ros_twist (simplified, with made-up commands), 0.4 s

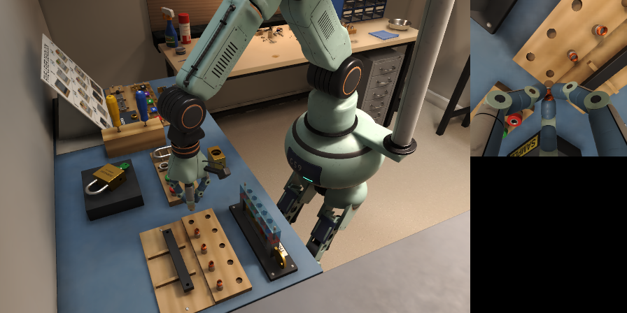R 486 19 94, 1 0 -100, 100 -2 1, 7, tips 0 -11 147, 10 6 147, -10 6 146. Base. Camera 757 540 684, -48 -62 -62, -79 62 -1

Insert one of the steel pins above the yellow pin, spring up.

twist: {linear: {x: -0.163, y: 0.091, z: 0.110}, angular: {x: 0.00, y: 0.00, z: 0.00}}
gripper: {position: 0.000}
thumb: {thumb_x: 0.000, thumb_y: 0.000, thumb_z: 0.000}
index: {index_x: 0.000, index_y: 0.000, index_z: 0.000}
middle: {middle_x: 0.000, middle_y: 0.000, middle_z: 0.000}
cmd_vel: {linear: {x: 0.000, y: 0.000}, angular: {z: 0.000}}
